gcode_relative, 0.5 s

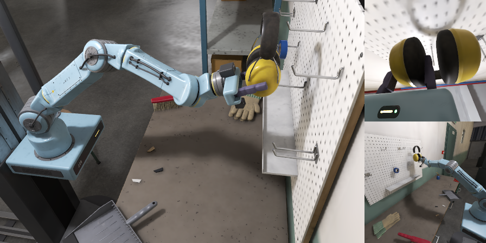R 863 -104 598, 94 0 34, 1 100 0, 50. Base. Camera 832 -756 1024, -20 72 -67, 98 20 -8

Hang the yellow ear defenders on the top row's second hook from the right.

G91 G1 X43.5 Y0.1 Z-1.4 A0.0 B0.1 C-0.5 S40.8
